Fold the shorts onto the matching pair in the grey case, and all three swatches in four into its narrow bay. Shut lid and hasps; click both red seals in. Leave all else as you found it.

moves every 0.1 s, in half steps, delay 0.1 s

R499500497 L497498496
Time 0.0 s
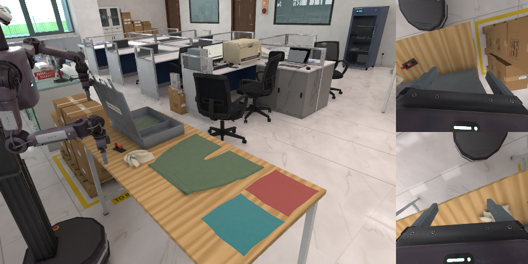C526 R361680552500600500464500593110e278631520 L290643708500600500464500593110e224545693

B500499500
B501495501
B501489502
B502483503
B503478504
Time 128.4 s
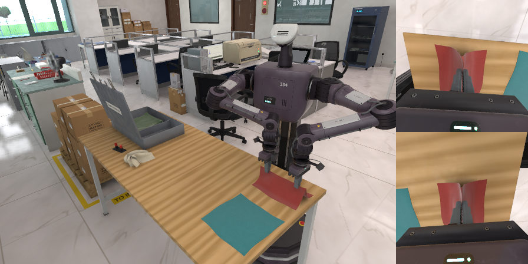C526 R578698530500600500578500563002e515603555 L604698496500600500422500437002e667600474

R472434510495500504500e488418514 L473434508495500504500e487468495
R461440513497500505500e483424523 L466440513495500504500e470452493
R459460514498500504500e479448527 L459460517498500504500e456458493
R456482515498500504500e474474527 L458482516499500502500e452476493
R457494513e472490528 L457494513499500502500
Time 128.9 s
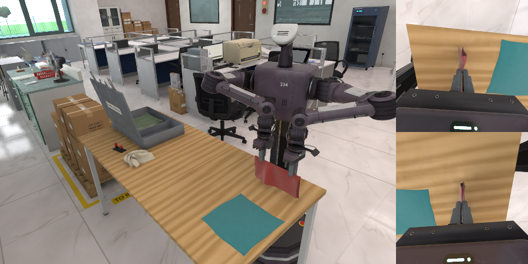C526 R569684533496600497578505563002e511584560 L596684499496600497422495437002e662591474

R457500513499500502500e471494530 L457498513496500503500
R455500517 L455500517
R452498518498500504500 L454498519499500502500
R447500519 L451500519499500502500
R447502519499500502500 L447500519
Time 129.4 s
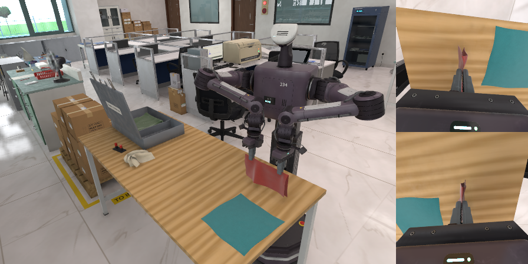C526 R556683536494600496578507563002e503582568 L583684503495600495423493437002e648590472

R444502520497500501500 L444500520498500504500
R441500521496500503500 L444500520
R441500521498500504500e471494555 L441500521e434498510
R439502522e469504558 L439500522497500501500
R438502524499500502500 L438502524496500503500
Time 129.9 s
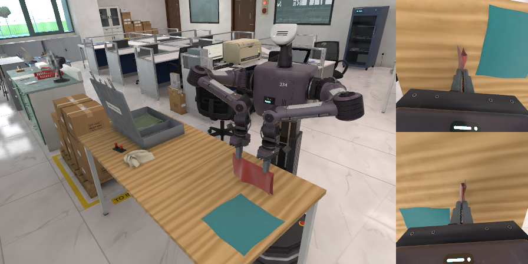C526 R540684541493600494577509563002e493581583 L567684508493600494423491437002e631590474

R434504526498500504500 L435502524
R431502524 L433504523499500502500
R430502526 L431504524498500504500
R428504525498500504500 L428504525
R425506526 L425504526
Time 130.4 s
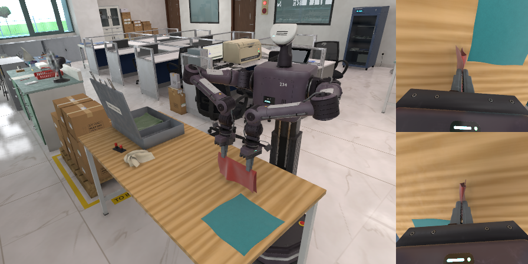C526 R520685548492599493577511563002e486583603 L548685515491599492423488437002e613592480

R421506529 L424504528498500504500
R424504528498502504500 L425506526e435504549
R438504524e499524558 L436504523
R452504518e500520543 L453502516
R475502509 L477502508499500502500
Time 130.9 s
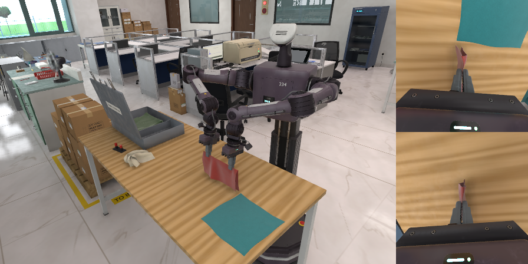C526 R500687555490599491577514562002e485588623 L527687522490599492423487437002e596593492

L496500500
hold
hold
hold
hold
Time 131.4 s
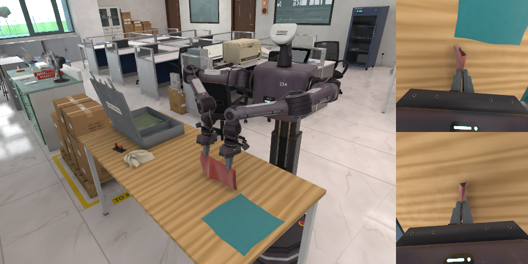C526 R498687556489599492577514562002e485589625 L525687522489599491423486437002e594594495

L504498500
R504498500
hold
hold
hold
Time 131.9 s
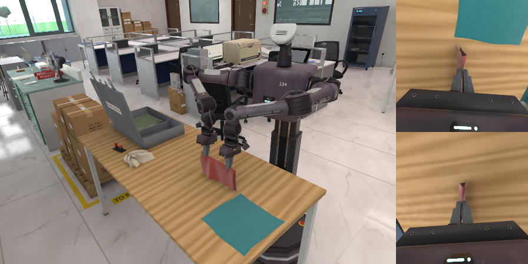C526 R498687556489599491577514562002e485589625 L526687522489599491423486437002e594594495

hold
hold
L504500500
hold
hold
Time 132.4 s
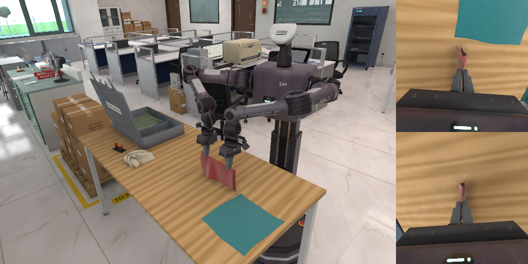C526 R498687556489599491577514562002e485589626 L526687522489599491423486437002e594594495

hold
hold
hold
hold
hold
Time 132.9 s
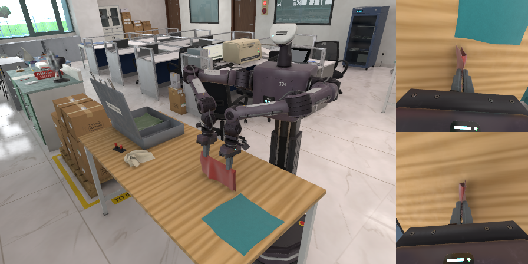C526 R498687556489599491577514562002e485589626 L526687522489599491423486437002e594594495

hold
hold
hold
hold
R505502507499500502500 L505504507499500502500
R508510515 L509510514
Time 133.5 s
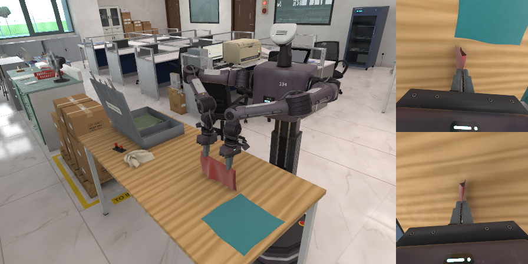C526 R498687556489599491577514562002e485589626 L526687522489599491423486437002e594594495

R513516523498498504500 L513516523496500503500
R516520525495498504500e502526526 L515520526495502504500
R519522524494500506500 L520522526497502505500
R522522523494500506500 L522522523496500507500
R524520519494500506500e502520517 L525524520494500506500
